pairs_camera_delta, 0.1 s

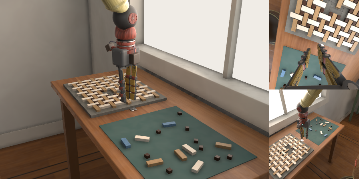R -27 21 1017, 1 92 39, 64 -30 71, 25. Camera 469, 0 -93 -38

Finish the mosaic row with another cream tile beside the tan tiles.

position x=+13 y=+19 z=-44 rotation rx=-0.6 ry=-5.1 rz=-2.0
